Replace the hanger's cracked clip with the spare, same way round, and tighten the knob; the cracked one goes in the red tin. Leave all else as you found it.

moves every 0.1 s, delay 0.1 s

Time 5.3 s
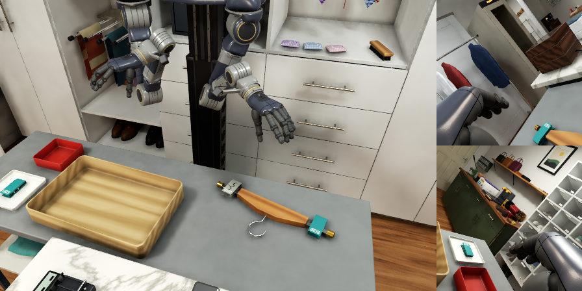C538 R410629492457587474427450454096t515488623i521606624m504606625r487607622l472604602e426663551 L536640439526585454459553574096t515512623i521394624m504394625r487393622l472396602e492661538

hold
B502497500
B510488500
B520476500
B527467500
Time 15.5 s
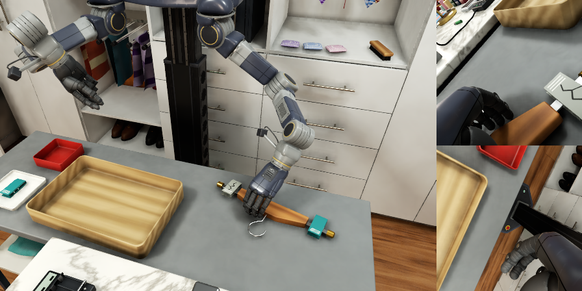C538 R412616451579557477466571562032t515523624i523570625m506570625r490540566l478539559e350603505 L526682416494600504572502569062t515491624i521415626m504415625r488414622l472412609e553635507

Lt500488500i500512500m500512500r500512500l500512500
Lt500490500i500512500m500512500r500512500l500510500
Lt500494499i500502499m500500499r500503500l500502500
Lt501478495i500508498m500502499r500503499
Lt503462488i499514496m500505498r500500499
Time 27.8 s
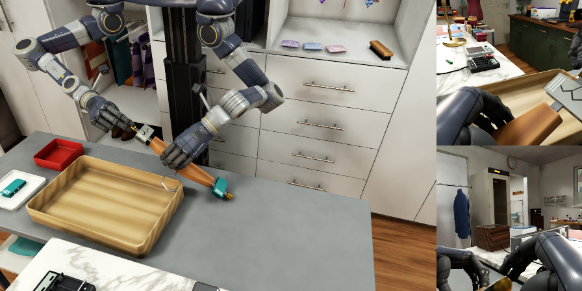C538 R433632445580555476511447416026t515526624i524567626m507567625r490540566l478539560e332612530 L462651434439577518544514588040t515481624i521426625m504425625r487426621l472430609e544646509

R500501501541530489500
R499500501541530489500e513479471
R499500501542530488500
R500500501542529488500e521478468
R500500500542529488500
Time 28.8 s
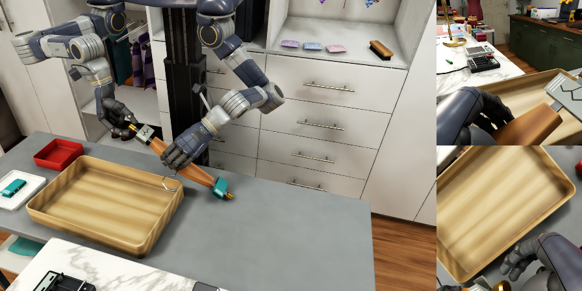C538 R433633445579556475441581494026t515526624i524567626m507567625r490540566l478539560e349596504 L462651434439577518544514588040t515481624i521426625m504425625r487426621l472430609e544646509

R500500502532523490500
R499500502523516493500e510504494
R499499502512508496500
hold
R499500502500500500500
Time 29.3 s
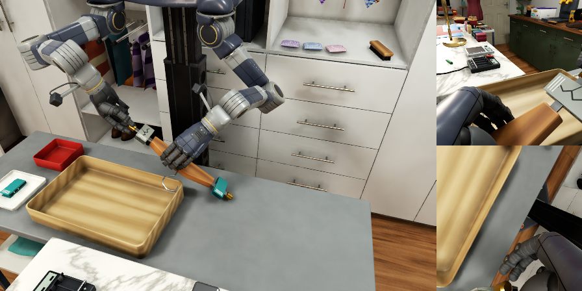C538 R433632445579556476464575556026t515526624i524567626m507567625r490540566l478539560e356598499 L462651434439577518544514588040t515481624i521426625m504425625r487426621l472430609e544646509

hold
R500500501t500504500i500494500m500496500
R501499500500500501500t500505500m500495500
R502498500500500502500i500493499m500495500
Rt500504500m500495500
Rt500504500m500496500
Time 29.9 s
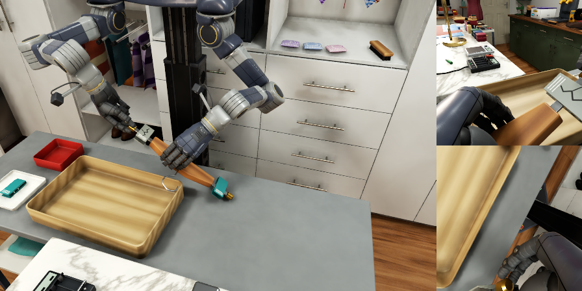C538 R434632444578558476462574556015t515531624i524560625m507562625r490540566l478539560e357597499 L462651434439577518544514588040t515481624i521426625m504425625r487426621l472430609e544646509

Rt500502500
R499500502499499501500t501505498i499498499m500498498r500500499l501500499
R499500501492494503500t501512496i498495498m499495497r500500497l501500497
R500499501483487505500t502517494i498493497m499493496
R499499502473480508500t501515495i499493498r500500497l501500497e487493508 Lt503461485m500513496r501505500l500502500
R499499502465474510500t500509497i499495499m500496499r500500497l501500497
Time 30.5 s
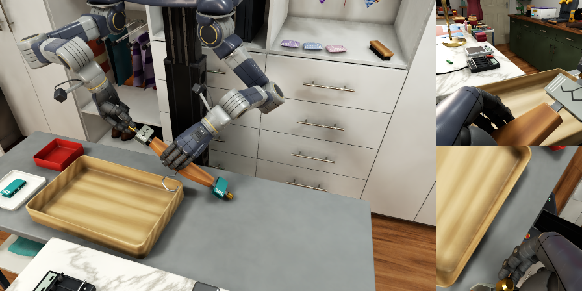C538 R434632444578558476454578542011t515534624i523559624m506559624r490540564l479539557e356596499 L462651434439577518544514588040t515481624i521426625m504425625r487426621l472430609e544646509

R498499502461472512500t500510497r500500497
R499499502461471512500t500511496i499494498m500495498r500500497l500500498e480499516
R499499502461471512500t500513496i499493498m500494498r500500497l500500498
R499499501461471511500t500514495i499492497m500494497l500501498e478508522
R499499501461471511500m500493497r500501498l500501498
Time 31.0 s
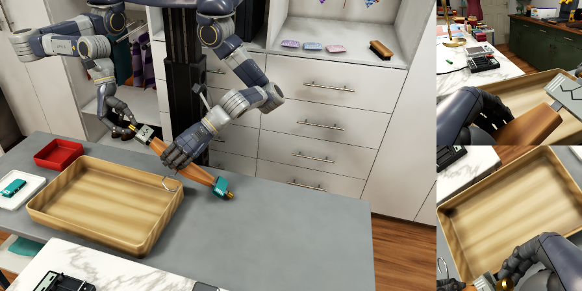C538 R434632444577559476438564456010t515534623i524559625m506559625r491539559l479539554e345595508 L462651434439577518545514588040t516481624i521426625m504425625r488426622l472430609e544646509

R499500502461472511500e480515526
R499500502461472511500
R499499501461471512500r499501499l500501499
R499499501461471512500e487518526
R499500501461471511500
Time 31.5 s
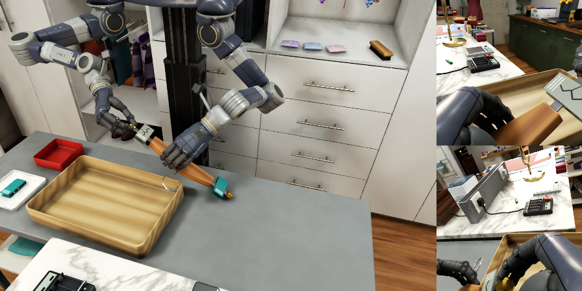C538 R434632444578558476473497404010t515534623i524558625m506559625r490541557l479540552e334604522 L462651434439577518545515588040t516481624i521426625m504425625r488426622l472430609e544646509

R499500501461471511500r500502499l500501499
R499500500461472511500 Lt502461486i499521495r501506499l500501500
R499501501462471511500
R499500501462471511500
R500499501461471511500
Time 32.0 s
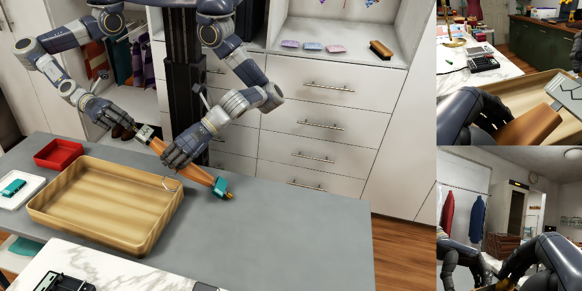C538 R434632444578558476531432434010t515534623i524558624m506559625r490543556l478542550e333611528 L462651434439577518545515588040t516481624i521426626m504425625r488427622l472430609e544646509

R500499502461471512500
R500499503461471512500
R500499502462470512500
R500499502462470512500
R501499502461471512500t500513496i499494498m500495498
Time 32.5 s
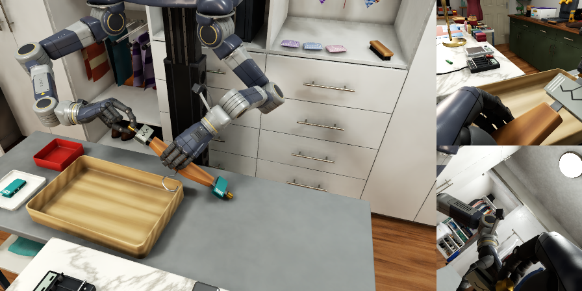C538 R434632444578558476563425520010t515533624i524558624m506559624r490543556l478542550e342610514 L462651434439577518545515588040t516481624i521426626m504425625r488427622l472430609e544646509

R500499502461471512500t500510497i499496499m500496499
R500499503462471512500t500512497i499495499
R500499503462471512500t500514496i498494498m500495498
R500499502463472512500
R500499502469477510500m500494497
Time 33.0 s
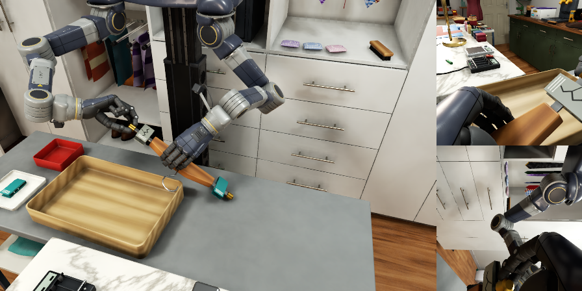C538 R434632444578558476541482589010t514533624i524558625m506559625r490543556l478542550e355599500 L462651434439577518545515588040t515481624i521426626m504425625r488426622l472430609e544646509

R499499502478484507500t501514495
R499499502489491504500
hold
R499499501499500500500 Lt501461485l501501500
hold
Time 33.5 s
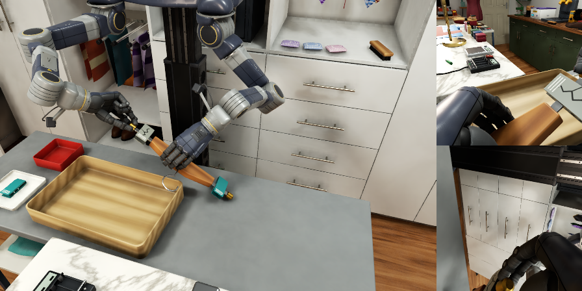C538 R434632444578558477516518597010t514534624i523558625m506559625r490543556l478542550e359592497 L462651434439577518545515588040t515481624i521426626m504425625r488426622l472430609e544646509

hold
R499499502502502500500t501510497i499495498m500495498 Lt502461486l501502499
R499499502503503499500t500504499i500498499m500498499
R499499502504503498500t500499500i500501500m500501500
R499499502506504498500t500498500i500502500m500502500
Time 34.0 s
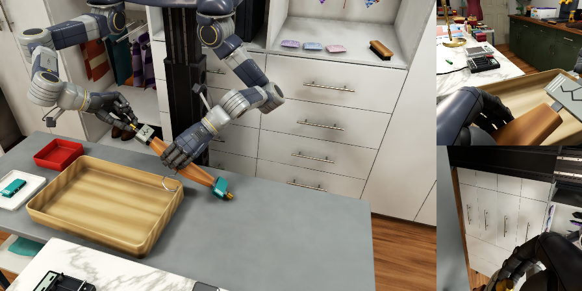C538 R434632444578558476518516597011t514533624i523558625m506559625r490543556l478542550e358592498 L462651434439577518545515588040t515481624i521426626m504425625r488426622l473430609e544646509

R499499502512509496500t501497500i500504500m500503500
R499499502520516494500t501497500i500504500m500504500
R498499502530523491500t501495500i500506500m500505500r500500503l500499503
R498499502537528488500t501497500m500504500r500499504e482522515
R499499502540530487500r500498507l501498506
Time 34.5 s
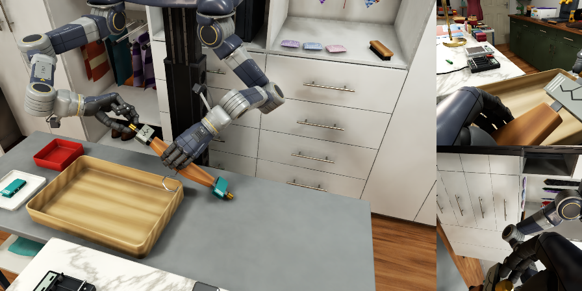C538 R434632444577559476541482589021t514528624i524564625m506564625r490543556l478541551e355599500 L463651434439577518544514588040t515481624i521426626m504425625r488426622l473430609e544646509

R499499502541530487500i500502501r500499504l500499503
R499499502541531487500r500501504
R500499502541531488500r500500502l500500502
R500499502540530487500m500501501r500500502
R500500502540531487500
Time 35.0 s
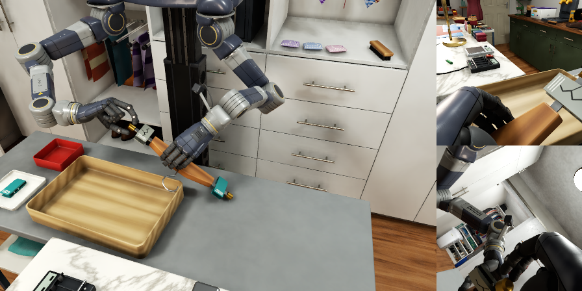C538 R434632444578559476562423515026t515526624i524568626m507567625r490542564l478540556e341611515 L462651434439577518544514588040t515481624i521426626m504425625r488426622l473430609e544646509

R500500502541531488500r500499501l501500502
R499499501541531488500r500499501
R499499501540531488500r500499501
R500499501540531488500 Lr500506498l499501500
R500500500540531488500
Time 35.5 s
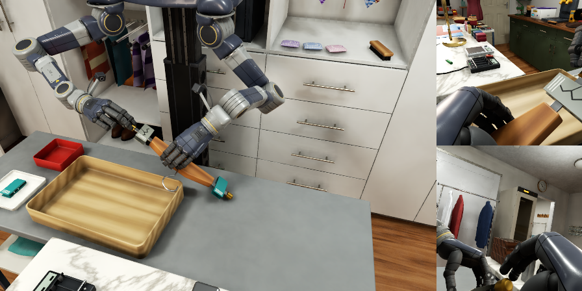C538 R434632444578558476525437427026t515526624i524568626m507568626r490540566l479540559e332611529 L462651434439577518544514588040t515481624i521426626m504425625r488426622l473430609e544646509

R499501500541531488500
R499501501541531488500
R500500501541531488500
R500500501541530488500e519474469
R499500501541530489500
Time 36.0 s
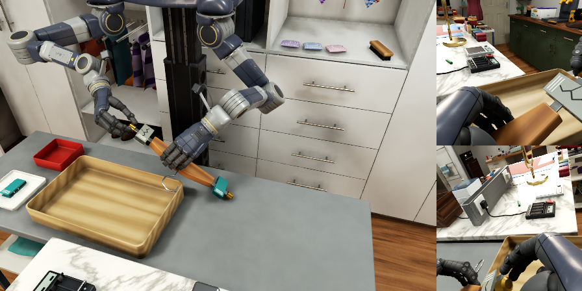C538 R434632444578557476464510407026t515526624i524568626m507568626r490540566l479540559e335601520 L462651434439577518544514588040t515481624i521426626m504425625r488427622l472430609e544646509

R499499500541531489500e524482471
R500500501541530488500
R500500501541530487500e524493477
R499500501541531487500
R499498501541530488500
